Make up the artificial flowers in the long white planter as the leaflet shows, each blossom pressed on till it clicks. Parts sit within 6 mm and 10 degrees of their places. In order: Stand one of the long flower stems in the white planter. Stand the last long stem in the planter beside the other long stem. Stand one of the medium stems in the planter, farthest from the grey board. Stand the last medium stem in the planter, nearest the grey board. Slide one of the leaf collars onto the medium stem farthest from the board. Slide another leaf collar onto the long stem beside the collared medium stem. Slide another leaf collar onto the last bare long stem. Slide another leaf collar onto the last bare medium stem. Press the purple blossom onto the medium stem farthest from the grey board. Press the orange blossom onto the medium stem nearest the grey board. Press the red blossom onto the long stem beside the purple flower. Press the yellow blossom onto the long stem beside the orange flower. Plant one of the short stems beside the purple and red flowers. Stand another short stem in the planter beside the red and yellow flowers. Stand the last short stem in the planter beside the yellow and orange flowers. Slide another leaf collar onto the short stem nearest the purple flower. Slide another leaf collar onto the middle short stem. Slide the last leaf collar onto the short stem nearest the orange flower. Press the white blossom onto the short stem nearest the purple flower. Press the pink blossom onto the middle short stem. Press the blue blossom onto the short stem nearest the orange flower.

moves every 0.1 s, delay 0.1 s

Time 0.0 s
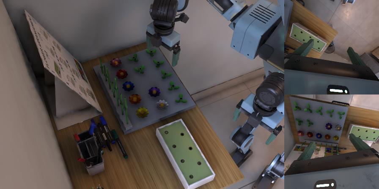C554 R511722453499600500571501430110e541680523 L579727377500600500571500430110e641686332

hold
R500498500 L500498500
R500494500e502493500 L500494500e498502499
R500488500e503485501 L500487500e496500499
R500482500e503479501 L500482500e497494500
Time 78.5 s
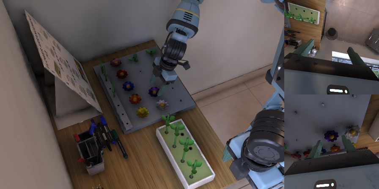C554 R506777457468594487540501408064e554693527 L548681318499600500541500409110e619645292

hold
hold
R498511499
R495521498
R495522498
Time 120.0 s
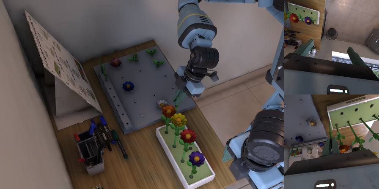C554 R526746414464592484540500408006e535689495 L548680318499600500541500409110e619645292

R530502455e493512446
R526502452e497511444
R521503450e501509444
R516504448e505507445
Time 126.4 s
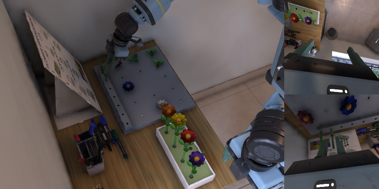C554 R458762476464592485540500408026e543685516 L549680318499600500541500409110e619645292

R485509492
R484509492
R488506495
R494503498
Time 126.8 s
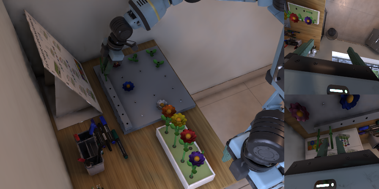C554 R452765473464592485540500408026e540689508 L548681318500600500541500409110e619645292

R498501499
hold
hold
R500500500500500500474
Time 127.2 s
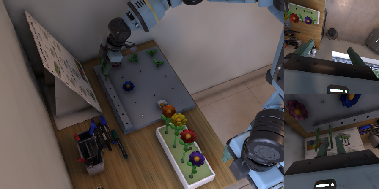C554 R452766473464592485540500408026e539689507 L548680318499600500541500409110e619645292

hold
hold
hold
R500499500
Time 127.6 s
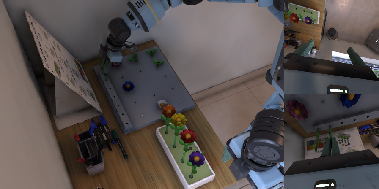C554 R452766473464592485540500408006e539689507 L548681318499600500541500409110e619645292

R500493500
R500485500
R500474500
R502467499
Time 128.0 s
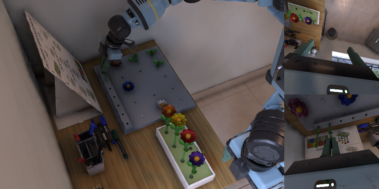C554 R452759473464592485540501408006e540686509 L548681318500600500541500409110e619645292

R511464492e504480516
R522466485e507480519
R533474477e509485519
R541484471e509490516
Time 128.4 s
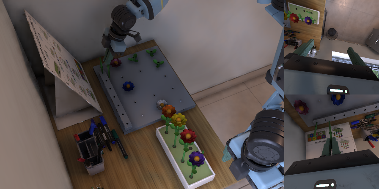C554 R460745467463592485539501408006e543678517 L549680318499600500541500409110e619644292

R545493468e506495512
R545497467e504498507
R546502467e502501503
R545501467e500501499
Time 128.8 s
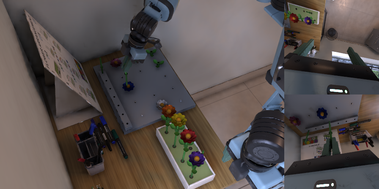C554 R479743452463592485539501408006e545677521 L548680318499600500541500409110e619644292

R546506468e497504495
R545505468e495505492
R545506468e493506488
R545505467e491507483
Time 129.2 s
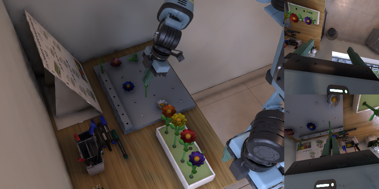C554 R499745438463592485539501408006e543679517 L548681318500600500541500409110e619645292

R544504467e489508479
R543503466e488509474
R542503464e487510468
R540501462e486510461
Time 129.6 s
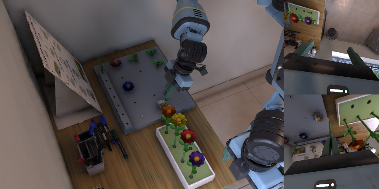C554 R518746422463592485539501408006e538683506 L548680318499600500541500409110e619644292

R538503460e487512455
R533503456e489513450
R526503452e492511445
R521505451e496510445
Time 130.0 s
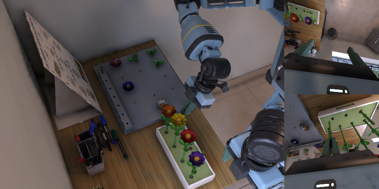C554 R532748402463592485539501408006e533688484 L549680318499600500541500409110e619645292

R513503457e499508454
R506501467e501504467
R502502483
hold
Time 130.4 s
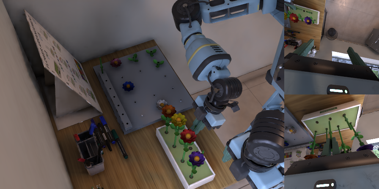C554 R536749388463592485539501408006e532690469 L548681318500600500541500409110e619645292

hold
hold
R499507500
R499514500
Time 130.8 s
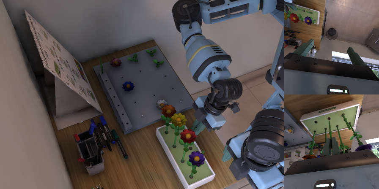C554 R535750388463592485539500408006e533691469 L549680318499600500541500409110e619645292

R500517500
R500516500
R500510500
R500503500
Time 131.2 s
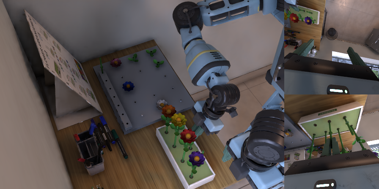C554 R535756388463592485539501408006e534695469 L548681318500600500541500409110e619645292

hold
hold
R500509500
R500517500
R500517500
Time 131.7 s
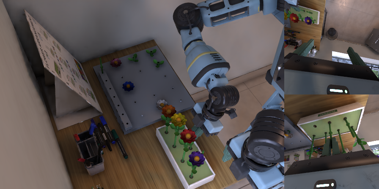C554 R535760388463592485539501408006e534697469 L549681318499600500541500409110e619645292

R500512500
R500507500
hold
R500500500
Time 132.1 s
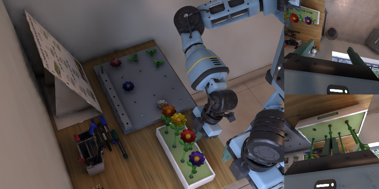C554 R535764388463592485539501408006e535699469 L548680318499600500541500409110e619645292

hold
R500500500500500500520
hold
hold
hold
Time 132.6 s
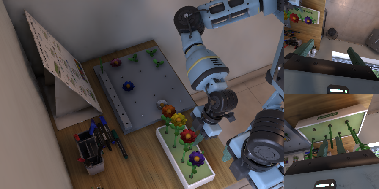C554 R535764388463592485539501408026e535699469 L548681318499600500541500409110e619645292

R501498501
R509490505e497493501
R517481510
R515476520
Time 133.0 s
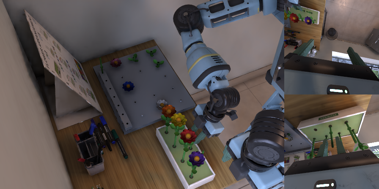C554 R539759390463592485539500408026e534696470 L548681318500600500541500409110e619645292

R507476529
R494481538
R483488543
R475493544e504483551
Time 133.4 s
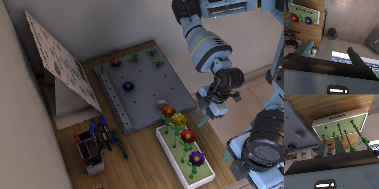C554 R538751406463592484539500408026e534691487 L548681318499600500541500409110e619645292

R471496542e508482550
R469499540
R467501539
R465505538
